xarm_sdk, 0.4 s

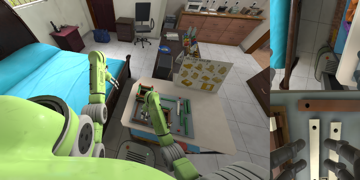R 401 -2 46, 0 0 -100, -3 100 0, 27, tips 19 -22 146, 18 22 147, -18 22 146, -18 -22 147. L 471 347 214, 0 0 -100, 18 -98 0, 126, tips 18 74 147, 18 -74 147, -18 -74 147, -18 74 147. Base. Camera 103 21 778, 56 16 -81, 27 -96 0
right.set_servo_cartesian([400.8, -1.9, 46.1, -179.8, 0.0, -178.2])
right.set_gripper_position(185)
right.move_thumb(18.8, -21.8, 146.4)
right.move_index(18.4, 21.7, 146.5)
right.move_middle(-18.4, 21.7, 146.3)
right.move_ring(-18.4, -22.1, 146.9)
left.set_servo_cartesian([470.5, 347.3, 213.8, 179.9, 0.0, 10.5])
left.set_gripper_position(850)
left.move_thumb(18.4, 74.0, 146.6)
left.move_index(18.4, -74.1, 146.5)
left.move_middle(-18.4, -74.1, 146.5)
left.move_ring(-18.4, 74.1, 146.5)
base.move(0.0, 0.0, 0.0)

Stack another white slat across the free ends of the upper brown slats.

right.set_servo_cartesian([406.3, -3.4, 41.7, -179.8, 0.0, -179.4])
right.set_gripper_position(183)
right.move_thumb(18.8, -21.3, 146.3)
right.move_index(18.4, 21.5, 146.5)
right.move_middle(-18.4, 22.2, 146.3)
right.move_ring(-18.4, -22.0, 146.9)
left.set_servo_cartesian([470.3, 347.2, 213.9, 179.9, 0.0, 10.5])
base.move(0.1, 0.0, 0.0)
